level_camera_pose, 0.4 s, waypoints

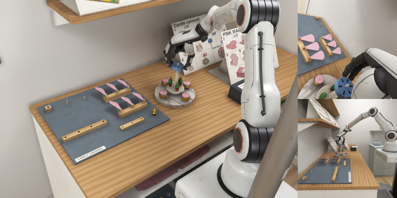R 168 708 1228, -3 100 1, -91 -3 41, 56, tips 22 27 176, 34 103 179, 9 104 178, -15 61 79, -31 59 72. Base. Camera 898, 2 60 80, 100 -4 0
R542677557497600501409497541056t500500500i500500500m500500500r500500500l500500500 B500500500

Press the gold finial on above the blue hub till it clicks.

R542672557497600501409497541067t500495500i500508500m500506500r501495507l501496509
